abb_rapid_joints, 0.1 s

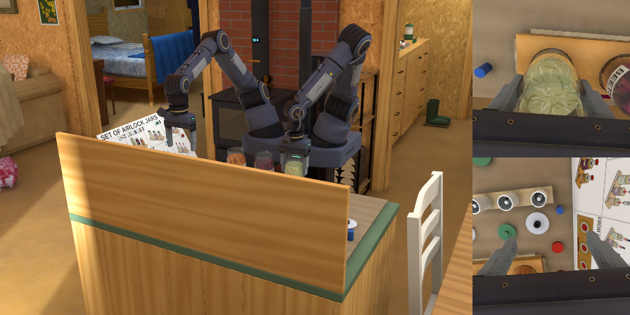R joints -12 42 -13 69 -12 70 6, 578 -213 205, 0 0 -100, 0 -100 0, 94. L joints -1 30 14 121 -42 42 48, 375 142 101, 0 0 -100, 0 -100 0, 75. Torso joints 589. Base. Camera 1903 857 783, -79 -50 -35, -52 85 -3
T_ROB_R: MoveAbsJ [-11.7,41.8,-12.9,69.3,-12.0,70.4,6.1], vmax, fine, tool0;
T_ROB_R: g_MoveTo 94.4;
T_ROB_L: MoveAbsJ [-1.3,30.4,13.9,121.0,-41.6,42.3,48.1], vmax, fine, tool0;
T_ROB_L: g_MoveTo 75.1;
Set_torso [589.2];
Set_base [0.0,0.0,0.0];

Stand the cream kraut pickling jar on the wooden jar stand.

T_ROB_L: MoveAbsJ [-1.5,30.9,13.4,121.1,-42.2,41.6,48.5], vmax, fine, tool0;
T_ROB_L: g_MoveTo 65.0;
Set_base [0.3,0.1,0.0];
